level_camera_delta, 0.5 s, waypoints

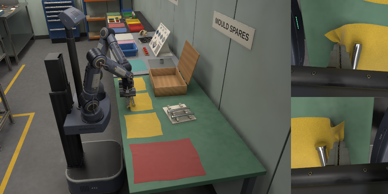R -143 918 1458, -3 100 0, -99 -3 -15, 2. L -162 919 1595, -3 100 -1, 99 3 15, 2. Base. Camera 948, -1 51 86, 100 2 0

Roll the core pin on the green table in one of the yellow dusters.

R529480504497500518501 L529480505497500519501 B500500500
